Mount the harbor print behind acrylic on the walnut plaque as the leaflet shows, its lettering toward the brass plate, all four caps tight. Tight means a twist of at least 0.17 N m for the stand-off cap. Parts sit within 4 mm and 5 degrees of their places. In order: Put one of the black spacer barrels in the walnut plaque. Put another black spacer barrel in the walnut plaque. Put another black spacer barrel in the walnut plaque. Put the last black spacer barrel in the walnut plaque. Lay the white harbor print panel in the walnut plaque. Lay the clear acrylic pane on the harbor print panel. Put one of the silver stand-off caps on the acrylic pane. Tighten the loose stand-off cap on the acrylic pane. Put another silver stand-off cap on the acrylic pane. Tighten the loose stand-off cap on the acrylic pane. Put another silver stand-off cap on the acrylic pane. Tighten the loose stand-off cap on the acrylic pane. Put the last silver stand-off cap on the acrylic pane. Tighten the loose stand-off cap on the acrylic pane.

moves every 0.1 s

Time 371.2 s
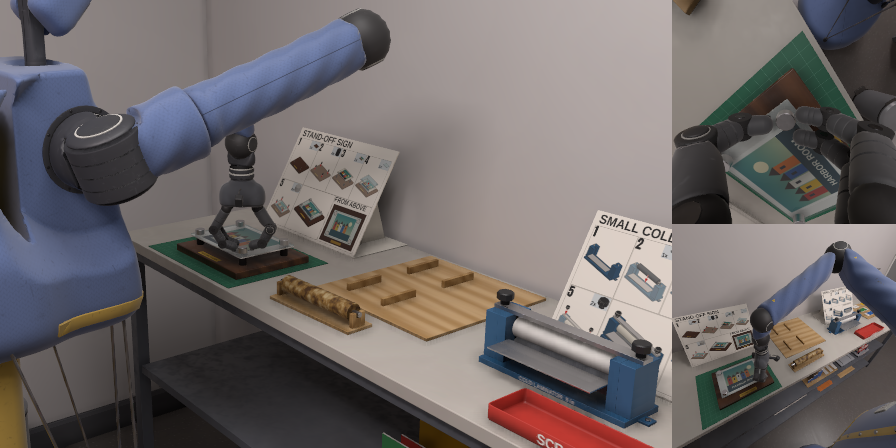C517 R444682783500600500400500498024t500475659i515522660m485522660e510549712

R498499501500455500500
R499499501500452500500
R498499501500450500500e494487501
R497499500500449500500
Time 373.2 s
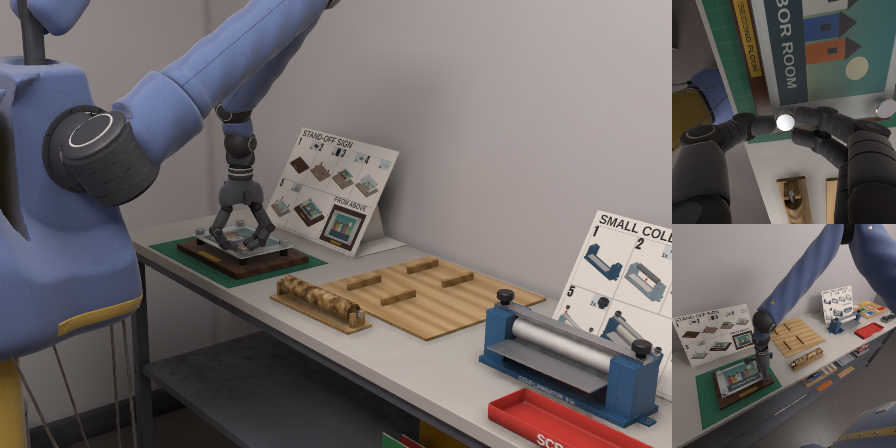C517 R443682783500600500585500553017t500480659i515519661m485519661e489520717

R499499500500470500500t500503500i500495500m500495500
R499499500500489500500t500498500i500495500m500495500
Ri500495500m500495500
Rt500500499i500499499m500499499
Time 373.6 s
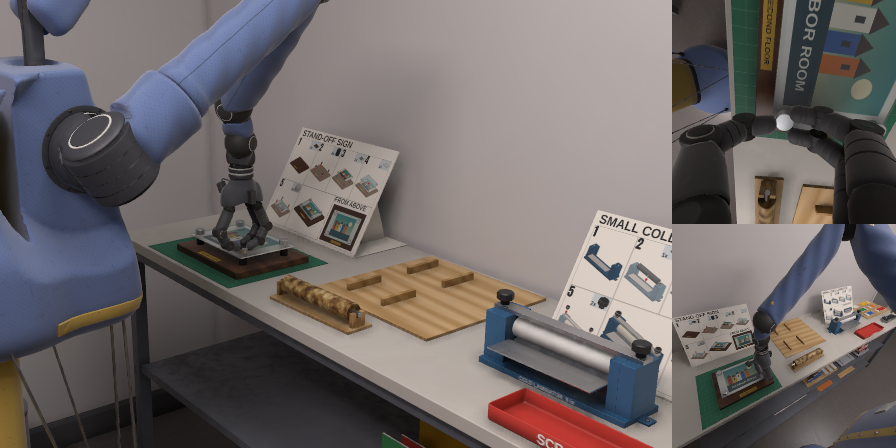C517 R443682783500600500574500567013t500479659i515515661m485515661e486517717

R498499499500503500500t500504498i500498498m500499498
R497499499500521500500t500506497i500497497m500497497
R498499500500540499500t500504498m500497498
R498499500500549500500t500504498i500495497m500495497e514515498
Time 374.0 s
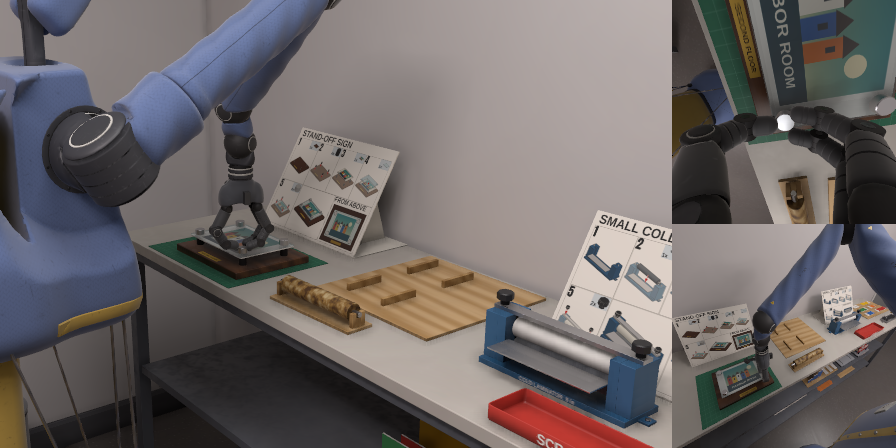C517 R443682783500600500594500535013t500481658i515516660m485516660e489520717

R498499500500550500500
R498499500500551500500
R498499500500551499500
R498499500500551499500e513516499
